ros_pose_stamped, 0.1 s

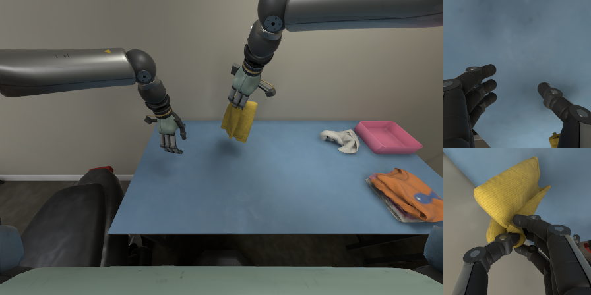R 635 -63 294, 35 15 -92, -82 52 -23, 0, tips 0 -5 143, 23 3 144, 0 14 148, -23 2 144. L 551 177 150, -1 -13 -99, 95 -30 3, 58, tips 0 39 145, 23 -37 146, 0 -37 147, -23 -37 147. Base. Head 0 49. Camera 133 1 601, 66 0 -75, 0 -100 0
right_pose: {position: {x: 0.6347, y: -0.0634, z: 0.2940}, orientation: {x: -0.489, y: 0.850, z: -0.025, w: 0.194}}
right_gripper: {position: 0.0005}
right_thumb: {thumb_x: 0.0000, thumb_y: -0.0045, thumb_z: 0.1427}
right_index: {index_x: 0.0230, index_y: 0.0032, index_z: 0.1442}
right_middle: {middle_x: 0.0000, middle_y: 0.0137, middle_z: 0.1477}
right_ring: {ring_x: -0.0230, ring_y: 0.0016, ring_z: 0.1439}
left_pose: {position: {x: 0.5510, y: 0.1773, z: 0.1495}, orientation: {x: 0.805, y: 0.590, z: -0.042, w: 0.052}}
left_gripper: {position: 0.0578}
left_thumb: {thumb_x: 0.0000, thumb_y: 0.0387, thumb_z: 0.1451}
left_index: {index_x: 0.0230, index_y: -0.0371, index_z: 0.1464}
left_middle: {middle_x: 0.0000, middle_y: -0.0368, middle_z: 0.1466}
left_ring: {ring_x: -0.0230, ring_y: -0.0370, ring_z: 0.1467}
base: {forward: 0.0000, left: 0.0000, turn_left: 0.000}
head: {pan: 0.002, tilt: 0.849}

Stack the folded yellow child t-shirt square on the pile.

right_pose: {position: {x: 0.6464, y: -0.0832, z: 0.2970}, orientation: {x: -0.521, y: 0.826, z: -0.058, w: 0.206}}
right_gripper: {position: 0.0000}
right_thumb: {thumb_x: 0.0000, thumb_y: 0.0042, thumb_z: 0.1385}
right_index: {index_x: 0.0230, index_y: 0.0012, index_z: 0.1432}
right_middle: {middle_x: 0.0000, middle_y: 0.0012, middle_z: 0.1433}
right_ring: {ring_x: -0.0230, ring_y: 0.0015, ring_z: 0.1440}
left_pose: {position: {x: 0.5582, y: 0.1510, z: 0.1451}, orientation: {x: 0.791, y: 0.608, z: -0.041, w: 0.052}}
left_gripper: {position: 0.0606}
left_thumb: {thumb_x: 0.0000, thumb_y: 0.0402, thumb_z: 0.1451}
left_index: {index_x: 0.0230, index_y: -0.0382, index_z: 0.1464}
left_middle: {middle_x: 0.0000, middle_y: -0.0384, middle_z: 0.1466}
left_ring: {ring_x: -0.0230, ring_y: -0.0388, ring_z: 0.1467}
head: {pan: 0.005, tilt: 0.850}
